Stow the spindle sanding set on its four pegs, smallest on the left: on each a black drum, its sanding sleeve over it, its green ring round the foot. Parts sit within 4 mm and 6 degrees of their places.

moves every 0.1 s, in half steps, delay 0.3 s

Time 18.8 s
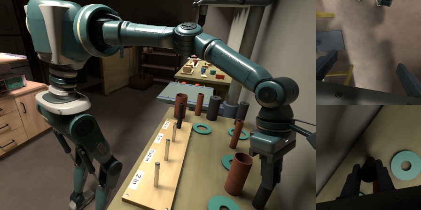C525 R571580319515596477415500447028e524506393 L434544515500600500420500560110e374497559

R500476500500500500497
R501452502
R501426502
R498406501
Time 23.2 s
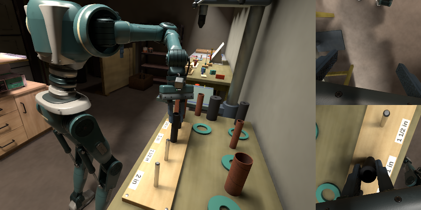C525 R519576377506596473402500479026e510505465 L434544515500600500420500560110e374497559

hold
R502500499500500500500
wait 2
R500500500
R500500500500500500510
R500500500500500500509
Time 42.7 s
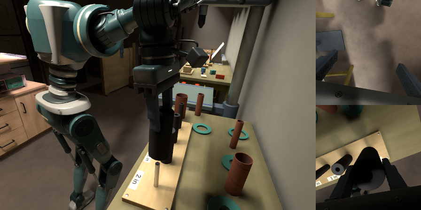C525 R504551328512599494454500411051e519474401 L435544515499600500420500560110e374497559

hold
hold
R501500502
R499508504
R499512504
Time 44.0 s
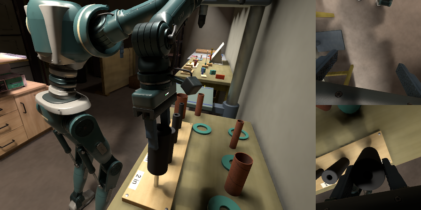C525 R504563329513599494454500411051e519476397 L434544515499600500420500560110e374497559

R500540500
R501526502
R501516502
R500506500
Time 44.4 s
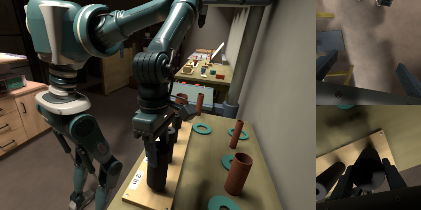C525 R504574329512599494453500411051e519480393 L434544515500600500420500560110e374497559

R500504500
hold
hold
R500498500
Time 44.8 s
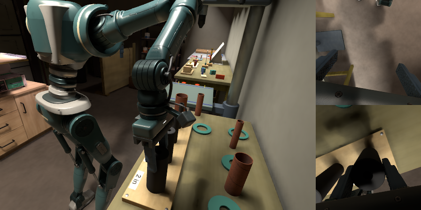C525 R504576329513599493454500411051e519480392 L434544515500600500420500560110e374497559

hold
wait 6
R500500500500500500510
hold
hold
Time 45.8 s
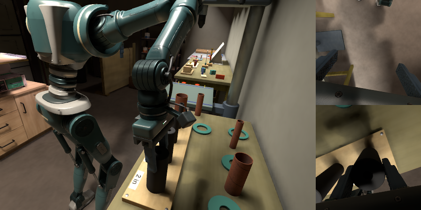C525 R504576329513599494454500411051e519480392 L434544515500600500420500560110e374497559

hold
R500494500
R499474503
R504454505
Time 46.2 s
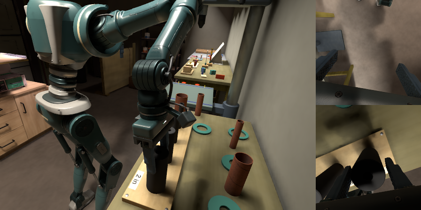C525 R504576329513599494454500411061e519480392 L434544515500600500420500560110e374497559

R519438515
R542438527500500500496
R566462544
R582492556
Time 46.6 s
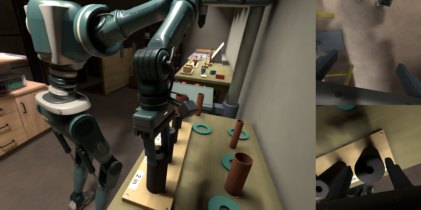C525 R506567330513599493453500412061e519477397 L434544515500600500420500560110e374497559

R590506560
R592506560500500500495
R592504560
R592504561
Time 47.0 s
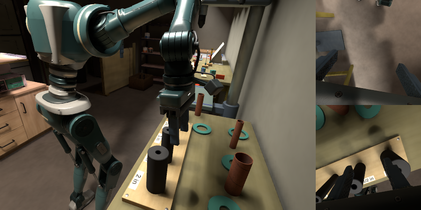C525 R522563341513599493453500411057e520472411 L434544515499600500420500560110e374497559

R592506561
R590506560502500499495
R590506560
R590506560500500500497
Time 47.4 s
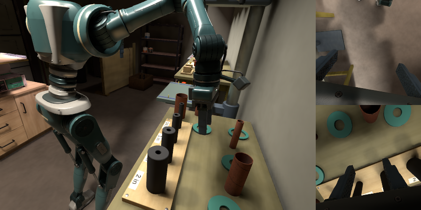C525 R542564354512599493453500411052e520474423 L434544515500600500420500560110e374497559

R590506560
R585506557
R574506550
R563506541
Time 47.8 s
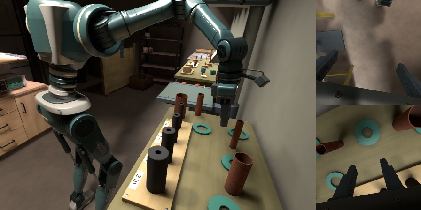C525 R562566367512599493453500411044e521479430 L434544515500600500420500560110e374497559

R550508533
R540510527500500500497
R523506514500500500497
R508502504
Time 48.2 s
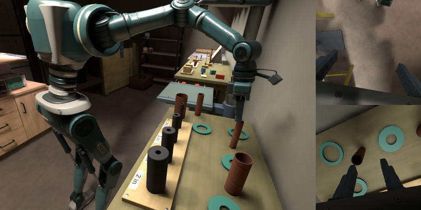C525 R575567376512599494453500411044e523484433 L434544515500600500420500560110e374497559

hold
hold
hold
hold
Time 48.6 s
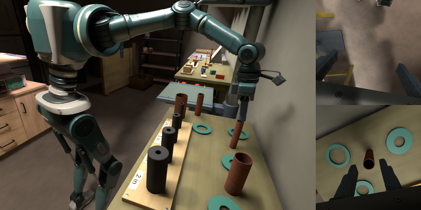C525 R579568379512599494453500412041e523487433 L434544515500600500420500560110e374497559

R500514500
R500530500500500500497
R502542499
R503546501500500500497
R500540500
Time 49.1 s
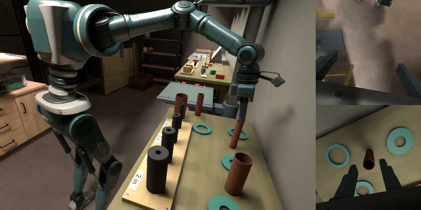C525 R579571379512599494453500412038e524488433 L434544515500600500420500560110e374497559

R498528501500500500497
R500514500
R500506500
R500502500
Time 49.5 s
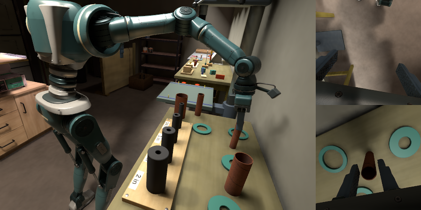C525 R579579379512599494453500412032e525493432 L434544515500600500420500560110e374497559

hold
R500500500500500500497
R500500500500500500496
R500500500500500500497
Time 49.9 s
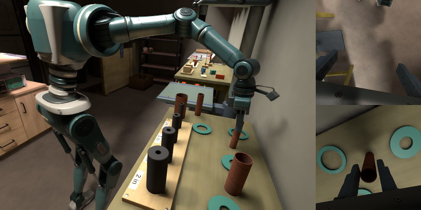C525 R579580379512599494453500412032e525493432 L434544515500600500420500560110e374497559

hold
R500500500500500500497
hold
R500500500500500500497
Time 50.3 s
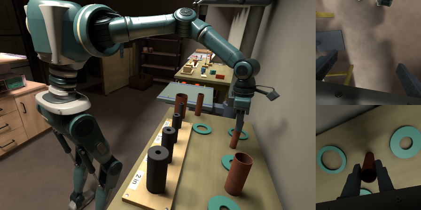C525 R579580379512599494453500412026e525493432 L434544515500600500420500560110e374497559

hold
R500496500
R500478500500500500496
R498454501500500500508
R485432507
R471420513
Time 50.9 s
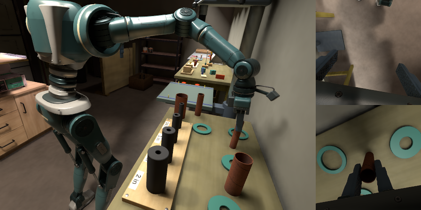C525 R579580379512599494453500412024e525493432 L434544515500600500420500560110e374497559

R449424524
R430438532500500500500
R419452538
R416458539
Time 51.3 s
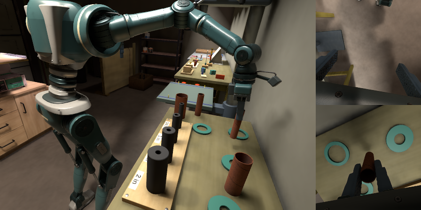C525 R576567380512599494453500412024e522484436 L434544515499600500420500560110e374497559

R414460539
R412460542
R412460542
R414462541
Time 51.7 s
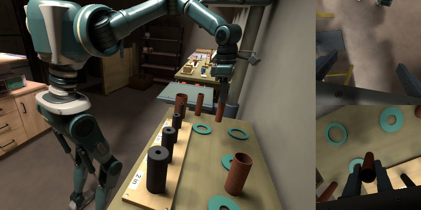C525 R559555388513599493453500412024e512472448 L434544515499600500420500560110e374497559

R421468537
R430476532
R445494525500500500500
R462508518
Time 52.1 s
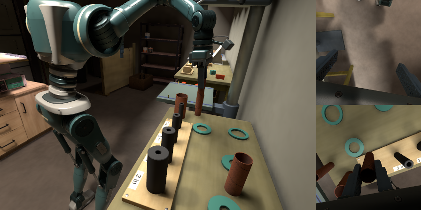C525 R539545398513599493453500411024e494462463 L434544515499600500420500560110e374497559

R482510510
R497504503501500502500
R500502500
hold
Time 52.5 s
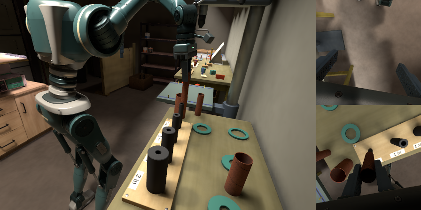C525 R528544403513599493453500412024e487461467 L434544515499600500420500560110e374497559

hold
R500504500
R502510499
R502512499
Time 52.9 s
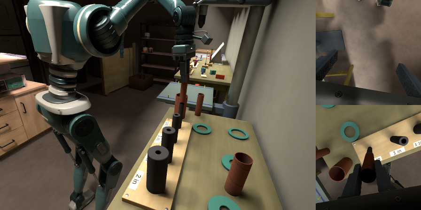C525 R528545403512599493453500412024e487461467 L434544515500600500420500560110e374497559

R502512499
R500518500
R500522500
R500522500
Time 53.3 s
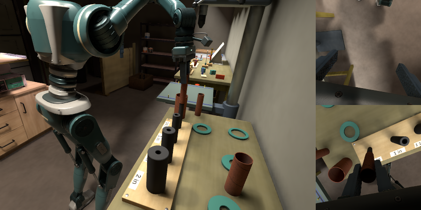C525 R528546403512599494453500412024e489461467 L434544515500600500420500560110e374497559

R500518500500500500510
R500510500500500500506
hold
hold
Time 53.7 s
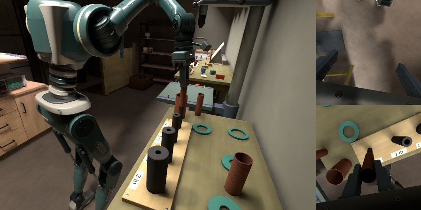C525 R528551403512599494453500412025e491463466 L434544515500600500420500560110e374497559

R502492499
R508460498
R511430495
R505436496
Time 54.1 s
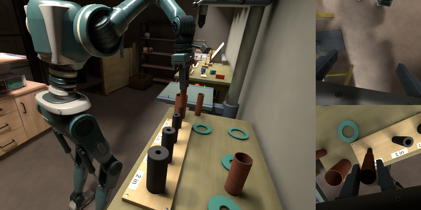C525 R528551403512599494453500412030e491463466 L434544515500600500420500560110e374497559

R501462497500500500497
hold
R503500501501500502497
hold
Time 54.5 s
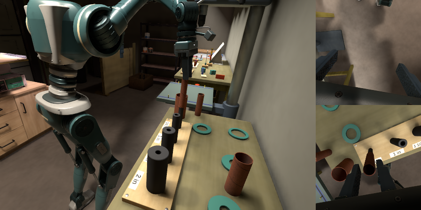C525 R529540402513599494453500412029e487460467 L434544515500600500420500560110e374497559

R500502500500500500497
hold
R498500501500500500497
hold
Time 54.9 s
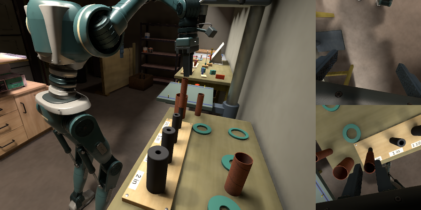C525 R530539402512599494453500412024e487460467 L434544515500600500420500560110e374497559

R500502500500500500494
R500520500
R500540500
R502556499
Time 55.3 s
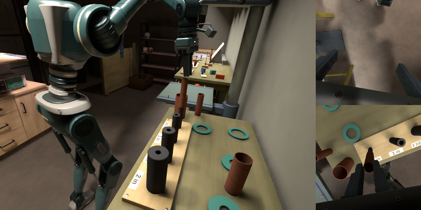C525 R530539402512599494453500412014e487460467 L434544515500600500420500560110e374497559

R502568499
R500574500
R500574500
R502574499
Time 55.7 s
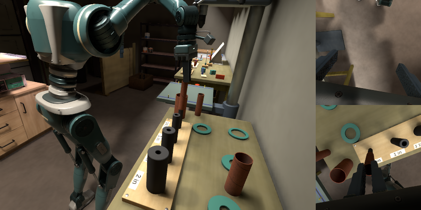C525 R530546402512599494453500412012e490462466 L434544515500600500420500560110e374497559

R502572499
R503562501
R501550502
R500532500e515508489
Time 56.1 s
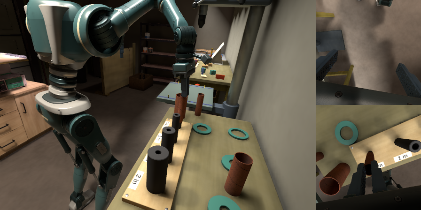C525 R530563402512599494453500412012e499469464 L434544515500600500420500560110e374497559

Re513506488
hold
hold
R503536501
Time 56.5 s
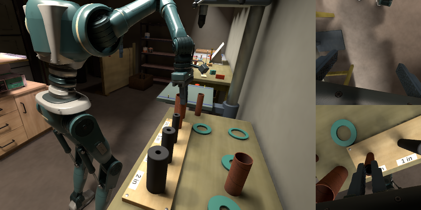C525 R529568402513599493453500412012e501469462 L434544515500600500420500559110e374497559

R503538501
hold
R503540501
hold
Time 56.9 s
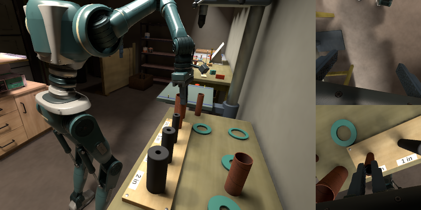C525 R530568402513599493453500412012e501470462 L434544515500600500420500560110e374497559

hold
R503512501
R506488506503498501508
R527478532
R542474562499500498512
R555488583
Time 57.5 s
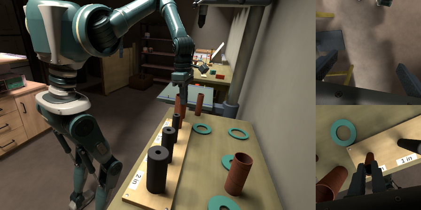C525 R530568402512599493453500412013e500469463 L434544515500600500420500560110e374498559

R564502591500500500511
R566508591
R563508589500500500511
R556508581
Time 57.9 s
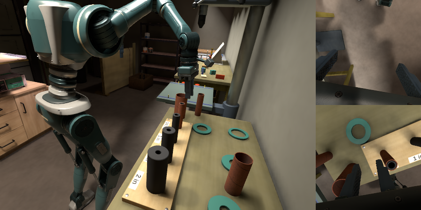C525 R540564416512599493453500412033e492473472 L434544515500600500420500559110e374497559

R549508571
R539510559
R531512545
R518508524
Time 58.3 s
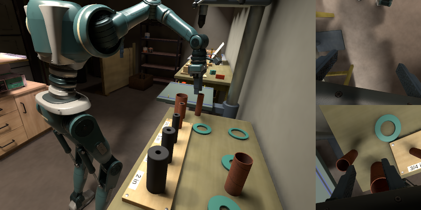C525 R553566435512599493453500412049e490480478 L434544515500600500420500560110e374497559

R506504506
hold
hold
hold
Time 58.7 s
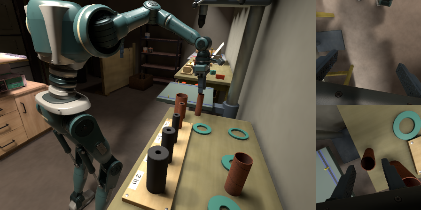C525 R558568443512599493453500412049e490483479 L434544515500600500420500560110e374497559

hold
R500514500500500500497
R500530500e510508497
R500542500
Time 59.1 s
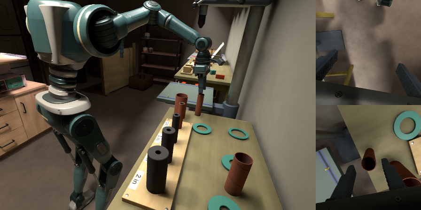C525 R558568442512599494453500412049e490483479 L434544515500600500420500560110e374497559

R501548502500500500497
R501540502
R500528500500500500497
R500514500
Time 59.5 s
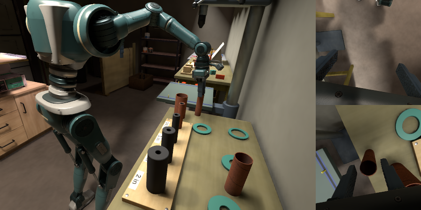C525 R558576443512599494453500412043e493487478 L434544515500600500420500560110e374497559

R500508500
hold
hold
R500500500500500500497
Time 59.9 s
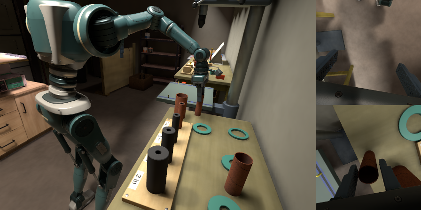C525 R558580443512599494453500412040e494489478 L434544515500600500420500560110e374497559

R500500500500500500496
R500500500500500500497
hold
R500500500500500500497
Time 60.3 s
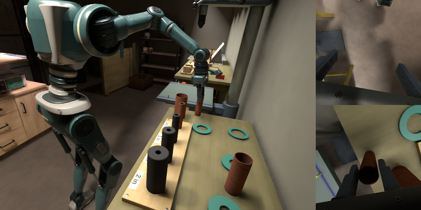C525 R558580443512599494453500412036e494489478 L434544515500600500420500560110e374497559

hold
R500500500500500500497
hold
R500496500
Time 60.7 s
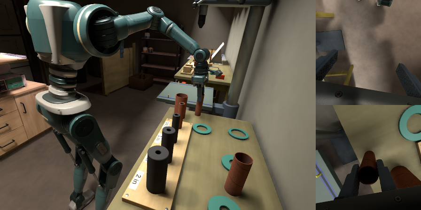C525 R558580443512599494453500412031e494489478 L434544515500600500420500560110e374497559

R500476500500500500496
R499452498500500500508
R493428490
R487412479
R478412463
R468422445
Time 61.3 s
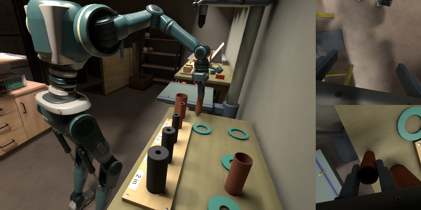C525 R558573442512599494453500412030e491484478 L434544515499600500420500560110e374497559

R459438429
R452452421e492450475
R451462417e497452471
R451464415e503456468
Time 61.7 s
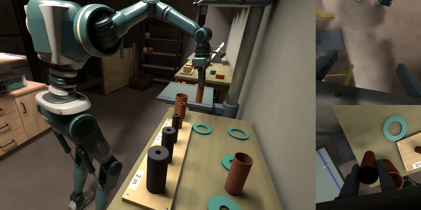C525 R553555433513599494453501412031e487472476 L434544515499600500420500560110e374497559

R451466415
R448466413
R448464413
R448464413
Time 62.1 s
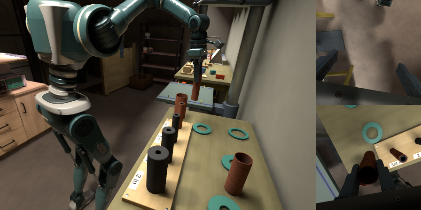C525 R542546415512599494454500411031e488462468 L434544515500600500420500560110e374497559

R449468415
R448476413
R451498417
R458520425
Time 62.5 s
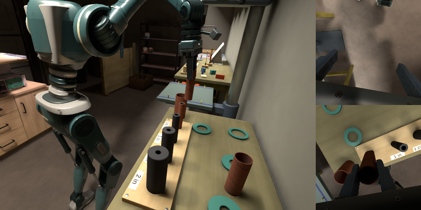C525 R531539396512599494454500411031e490454458 L434544515500600500420500560110e374497559

R472536450e522486443
R487540479
R496526495
R500510500
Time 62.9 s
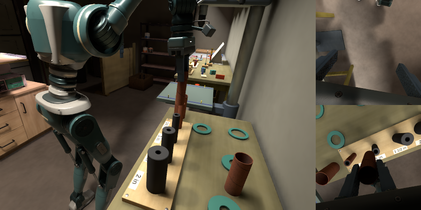C525 R522539381512599494454501411031e494450448 L434544515500600500420500560110e374497559

hold
hold
hold
R503504501
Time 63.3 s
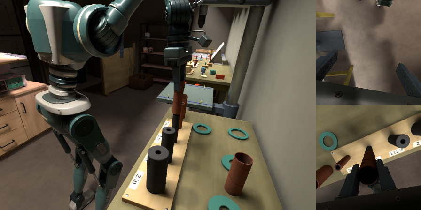C525 R520544378512599494454500411031e496449443 L434544515500600500420500559110e374497559

R505508503
R503510501
R501512502
R500518500
R500522500
